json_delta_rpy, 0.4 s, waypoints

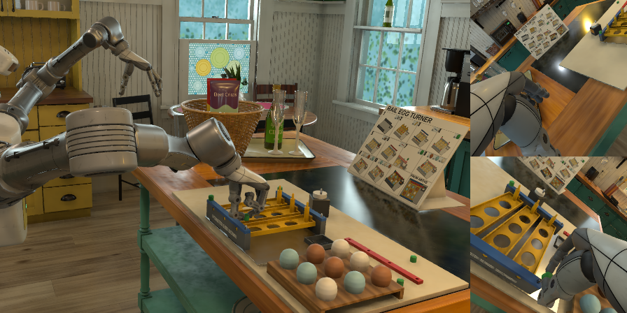R 597 -351 100, 0 0 -100, 100 0 0, 1, tips 18 39 122, 19 63 123, 7 49 68, -11 46 60. L 542 359 296, 0 0 -100, -94 34 0, 104, tips 9 10 133, 25 -112 135, 6 -113 135, -11 -113 131. Base. Camera 55 -1334 561, 44 86 -27, 89 -44 4

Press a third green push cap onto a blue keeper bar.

{"right": {"position": {"x": 0.1, "y": -0.6, "z": -2.5}, "rotation": {"roll": -0.2, "pitch": 0.3, "yaw": -0.2}, "grip": 0.00, "thumb": {"thumb_x": 4.0, "thumb_y": 28.5, "thumb_z": -14.0}, "index": {"index_x": 5.3, "index_y": -26.0, "index_z": -16.9}, "middle": {"middle_x": 0.0, "middle_y": -0.8, "middle_z": 0.6}, "ring": {"ring_x": 0.0, "ring_y": -0.8, "ring_z": 0.5}}, "left": {"position": {"x": 0.2, "y": 0.8, "z": -0.4}, "rotation": {"roll": 0.3, "pitch": -0.2, "yaw": 0.2}}, "base": {"forward": -0.6, "left": 0.2, "turn_left": 0.0}}
